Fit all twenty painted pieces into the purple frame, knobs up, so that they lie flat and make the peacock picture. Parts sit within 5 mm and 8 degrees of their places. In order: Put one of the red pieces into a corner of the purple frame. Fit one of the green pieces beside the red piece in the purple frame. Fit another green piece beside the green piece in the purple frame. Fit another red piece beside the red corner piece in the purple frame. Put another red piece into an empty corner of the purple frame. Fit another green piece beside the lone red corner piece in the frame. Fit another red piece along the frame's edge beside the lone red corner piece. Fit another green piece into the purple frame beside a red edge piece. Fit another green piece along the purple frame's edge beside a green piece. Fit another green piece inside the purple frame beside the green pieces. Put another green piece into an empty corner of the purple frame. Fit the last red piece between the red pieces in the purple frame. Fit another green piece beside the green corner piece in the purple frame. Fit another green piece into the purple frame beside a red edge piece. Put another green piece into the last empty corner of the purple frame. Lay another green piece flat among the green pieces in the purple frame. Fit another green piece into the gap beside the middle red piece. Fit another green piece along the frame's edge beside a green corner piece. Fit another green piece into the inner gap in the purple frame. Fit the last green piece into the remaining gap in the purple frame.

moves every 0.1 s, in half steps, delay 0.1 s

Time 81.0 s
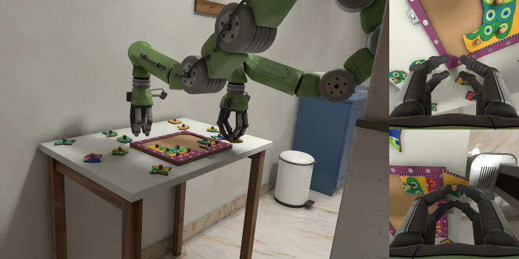C515 R538574518500600501582500443007t518490647i518513648m482506646r482494646e607521488 L458574518500600500545500411021t518518647i518482647m482482647r482518646e507518458

R517502474500466500500 L492498499500466500500
R510500487499484498500 L499500498500484500500
L500498500
hold
hold
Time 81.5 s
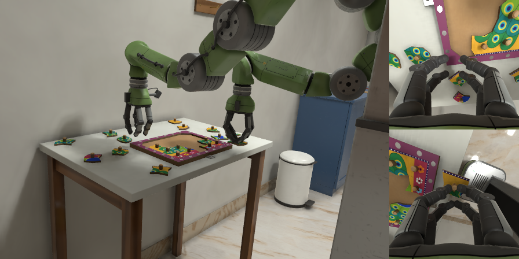C515 R541574513500600500593500464007t518490647i518513648m482506646r482494646e613519486 L456574518501600500564499423021t518518647i518482647m482482647r482518646e505516459

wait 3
L502498499
hold
hold
B503500500
L503498498 B510500500
B521500500
B533500500
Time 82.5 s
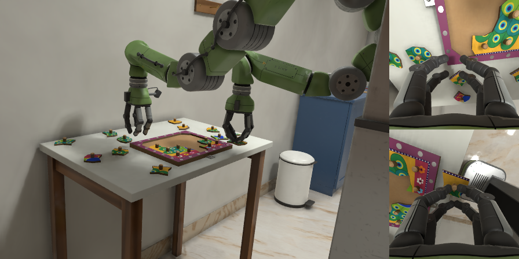C515 R540574513500600500593500463007t518490647i518513648m482506646r482494646e612519487 L456574518500600500563500423021t518518647i518482647m482482647r482518646e504516460

L494504505 B542500500
B549500500
L497504502500500500500 B551500500
R502500499 B551500500
B548500500
